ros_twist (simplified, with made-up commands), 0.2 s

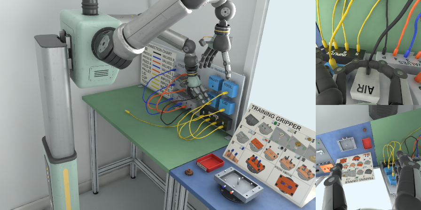R 477 -313 1337, 0 0 -100, 0 100 0, 126, tips 0 -75 145, 23 74 147, 0 74 147, -23 74 147. L 663 49 1025, 16 -10 -98, -13 99 -12, 0, tips 0 10 129, 23 -103 128, 0 -6 131, -23 -101 131. Base. Camera -312 -1207 1707, 46 78 -42, 88 -48 6

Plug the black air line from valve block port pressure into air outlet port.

right_twist: {linear: {x: 0.000, y: 0.000, z: 0.000}, angular: {x: 0.00, y: 0.00, z: 0.00}}
right_gripper: {position: 0.126}
right_thumb: {thumb_x: 0.000, thumb_y: 0.000, thumb_z: 0.000}
right_index: {index_x: 0.000, index_y: 0.000, index_z: 0.000}
right_middle: {middle_x: 0.000, middle_y: 0.000, middle_z: 0.000}
right_ring: {ring_x: 0.000, ring_y: 0.000, ring_z: 0.000}
left_twist: {linear: {x: 0.004, y: 0.000, z: -0.002}, angular: {x: 0.00, y: 0.00, z: 0.00}}
left_gripper: {position: 0.000}
left_thumb: {thumb_x: 0.000, thumb_y: 0.000, thumb_z: 0.000}
left_index: {index_x: 0.000, index_y: 0.000, index_z: 0.000}
left_middle: {middle_x: 0.000, middle_y: 0.000, middle_z: 0.000}
left_ring: {ring_x: 0.000, ring_y: 0.000, ring_z: 0.000}
cmd_vel: {linear: {x: 0.000, y: 0.000}, angular: {z: 0.00}}
